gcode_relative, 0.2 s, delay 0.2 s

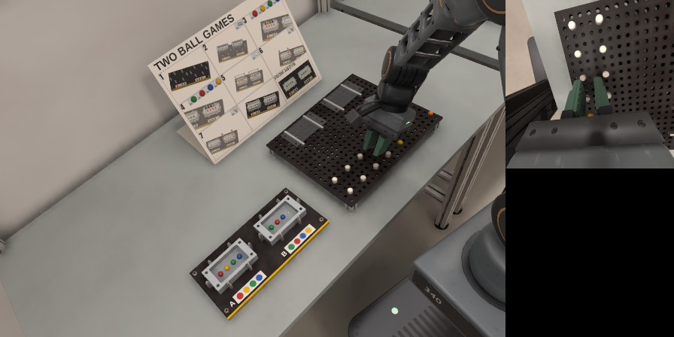R 37 -348 55, 37 6 -93, 16 -99 0, 17. Base. Camera 459 50 751, -19 -59 -78, -83 52 -19

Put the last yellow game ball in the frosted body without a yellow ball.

G91 G1 X-17.8 Y1.3 Z-8.3
